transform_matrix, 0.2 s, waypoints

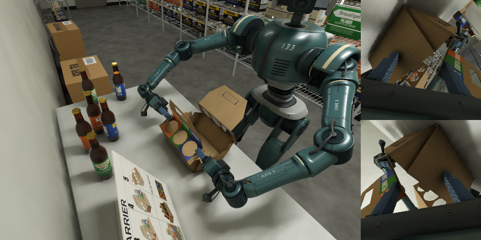R 519 -131 890, -22 92 -32, -50 -39 -77, 80. L 516 129 890, -20 -92 -33, 49 -38 78, 80. Base. Camera 855 501 1507, -39 -65 -65, -86 51 1
right matrix: 0.838 -0.498 -0.224 0.519 0.012 -0.394 0.919 -0.131 -0.546 -0.773 -0.324 0.890; gripper: 0.080
left matrix: 0.849 0.491 -0.196 0.516 0.007 -0.381 -0.924 0.129 -0.528 0.783 -0.327 0.890; gripper: 0.080
base: 0.000 0.000 0.000

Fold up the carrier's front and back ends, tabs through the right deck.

right matrix: 0.900 -0.396 -0.182 0.513 0.015 -0.389 0.921 -0.131 -0.435 -0.832 -0.344 0.889; gripper: 0.076
left matrix: 0.906 0.393 -0.155 0.512 0.007 -0.380 -0.925 0.128 -0.423 0.837 -0.347 0.888; gripper: 0.076
